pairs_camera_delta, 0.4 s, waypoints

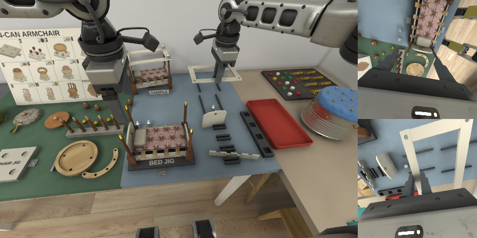R 143 -152 533, -1 66 75, -10 -75 66, 17. L -134 -40 356, -1 66 75, 10 75 -65, 92. Base. Head -6 49. Camera 443, 0 -66 -75

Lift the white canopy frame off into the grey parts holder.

R: position x=+21 y=+36 z=+80 rotation rx=+0.4 ry=+0.0 rz=-0.1 grip=-16 | L: position x=+73 y=+30 z=+14 grip=+6 | base forward=+0 left=+0 turn_left=+0.0
